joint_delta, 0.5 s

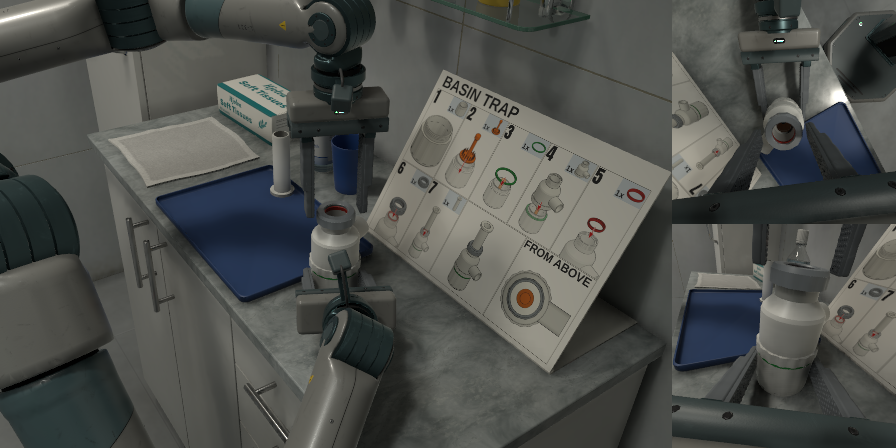R joints -10 38 13 130 -102 55 -30, 519 -269 29, 67 67 -33, 71 -71 0, 71. L joints 100 -19 -85 65 -82 95 -44, 519 -268 157, 0 -1 -100, -77 64 0, 64. Torso joints 646. Base. Camera -131 -787 660, 66 52 -54, 63 -77 2

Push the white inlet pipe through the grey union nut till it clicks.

R500500500500500500499490 L447681565672492413581493 B500500500
